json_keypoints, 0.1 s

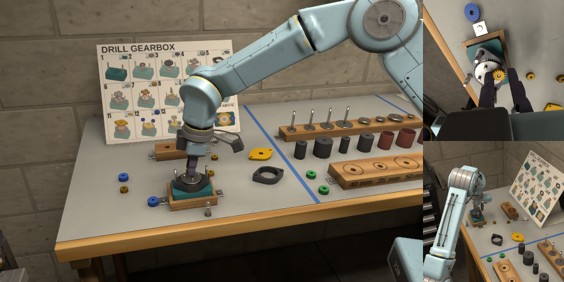R 653 -107 76, 15 5 -99, 32 -95 0, 21. Base. Camera 505 486 506, 15 -85 -50, -98 -18 1
{"arm": {"points": [635.9, -113.0, 194.6, 646.9, -87.7, 76.0, 660.0, -126.7, 76.1]}, "base": [0.0, 0.0, 0.000]}

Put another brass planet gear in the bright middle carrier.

{"arm": {"points": [635.7, -111.8, 199.1, 646.6, -86.6, 80.5, 659.7, -125.5, 80.5]}}
